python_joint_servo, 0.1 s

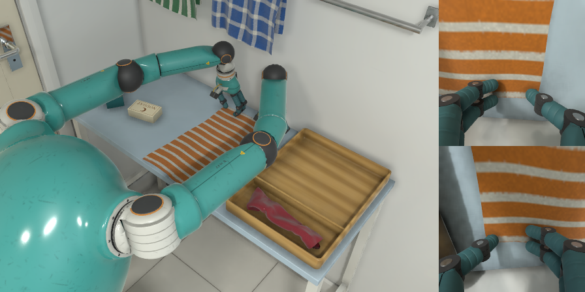R joints 116 34 -65 43 -102 85 124, 723 -104 18, 15 3 -99, 0 100 4, 35, tips 0 -26 146, 12 26 147, -12 26 147. L joints 117 28 -65 36 -103 84 123, 729 73 18, 17 -4 -99, 1 100 -4, 36, tips 0 27 145, 12 -26 146, -12 -26 146. Torso joints 309. Base. Camera -224 -683 966, 56 47 -68, 65 -76 1
right.servo_j([2.017, 0.588, -1.133, 0.751, -1.778, 1.491, 2.170])
right.gripper.move(0.035)
right.move_thumb(0.000, -0.026, 0.146)
right.move_index(0.012, 0.026, 0.147)
right.move_middle(-0.012, 0.026, 0.147)
left.servo_j([2.050, 0.490, -1.136, 0.634, -1.797, 1.466, 2.142])
left.gripper.move(0.036)
left.move_thumb(0.000, 0.027, 0.145)
left.move_index(0.012, -0.026, 0.146)
left.move_middle(-0.012, -0.026, 0.146)
torso.move(0.309)
base.move(0.000, 0.000, 0.000)

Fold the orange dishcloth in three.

right.servo_j([2.015, 0.585, -1.134, 0.744, -1.778, 1.487, 2.165])
right.gripper.move(0.030)
right.move_thumb(0.000, -0.021, 0.146)
right.move_index(0.012, 0.022, 0.147)
right.move_middle(-0.012, 0.022, 0.147)
left.servo_j([2.048, 0.485, -1.137, 0.625, -1.797, 1.463, 2.138])
left.gripper.move(0.031)
left.move_thumb(0.000, 0.023, 0.145)
left.move_index(0.012, -0.022, 0.146)
left.move_middle(-0.012, -0.023, 0.146)
